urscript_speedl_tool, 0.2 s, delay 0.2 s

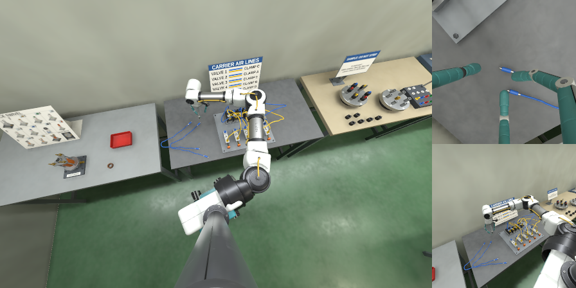R -127 974 615, 2 100 0, -82 2 -58, 45, tips 0 -47 200, 17 10 199, -17 10 200. Base. Head -28 69. Camera 1140, 0 93 36, 100 0 0

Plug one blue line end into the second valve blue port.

speedl(in_tool([-0.028, 0.062, 0.173, 0.03, -0.01, -0.35]), a=5)
rq_move(189)
set_thumb([0.000, 0.000, 0.000])
set_index([0.000, 0.000, 0.000])
set_middle([0.000, 0.000, 0.000])
set_base([0.000, 0.000, 0.00])
set_head([0.00, 0.00])
